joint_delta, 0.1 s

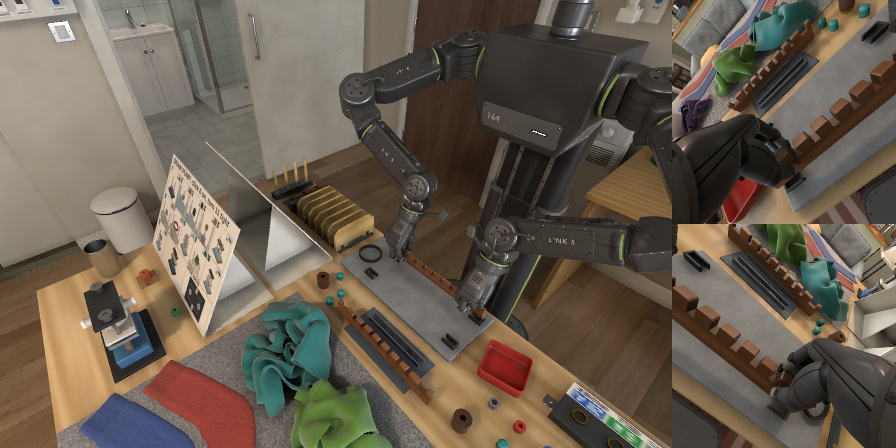R joints 75 28 -119 112 41 -66 103, 370 -60 60, -28 1 -96, 96 1 -28, 7, tips 13 30 105, 19 49 105, 5 49 106, -8 34 48, -18 34 44. L joints 73 44 -117 118 37 -65 94, 368 143 64, -28 1 -96, -96 -1 28, 7, tips 13 -30 105, 20 -49 106, 6 -49 105, -8 -34 48, -18 -34 43. Torso joints 817. Base. Camera 907 366 734, -45 -62 -65, -80 60 -2

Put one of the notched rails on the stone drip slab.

R493503497504497500503493t503522491i499489495m500489494r500500500l500500500 L493497498501501500499493t502479491i498511496m498511495r500500500l500500500 B500500500
